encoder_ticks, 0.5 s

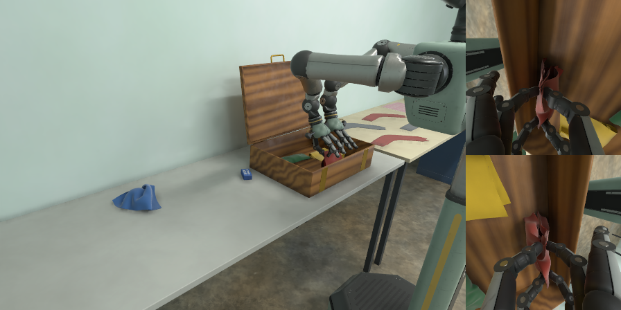R joints 96 8 -123 87 -57 32 -9, 430 -8 122, -42 11 -90, -91 -1 42, 1, tips 0 -9 143, 23 87 142, 0 9 147, -23 87 141. L joints 93 19 -117 91 -66 27 -19, 430 77 120, -41 -10 -90, 91 -2 -41, 0, tips 0 5 143, 23 -78 145, 0 -12 146, -23 -77 146. Torso joints 799. Base. Camera -289 1242 684, 70 -59 -41, -64 -77 2
3137,2143,654,3037,1403,2417,1942,1,0,-9,143,23,87,142,0,9,147,-23,87,141,3101,2264,712,3081,1302,2354,1836,0,0,5,143,23,-78,145,0,-12,146,-23,-77,146,799,0,0,2048

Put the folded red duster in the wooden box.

3122,2104,623,2929,1412,2426,1891,0,0,10,132,23,89,140,0,-27,123,-23,87,141,3089,2226,690,2978,1316,2354,1780,0,0,-14,132,23,-78,145,0,22,125,-23,-78,145,799,0,0,2048
